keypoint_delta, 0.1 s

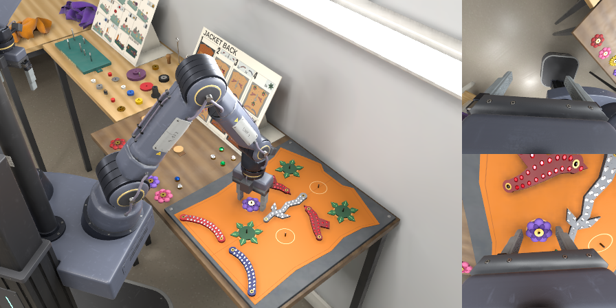R 62 1056 943, 0 100 0, 83 0 -56, 68. L -667 827 1230, 0 100 0, 96 0 -29, 110. Base. Camera 1086, 0 68 74, 100 0 0

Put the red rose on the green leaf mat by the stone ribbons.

R497485503499500499499499499 L500500500500500500500500500 B500500500
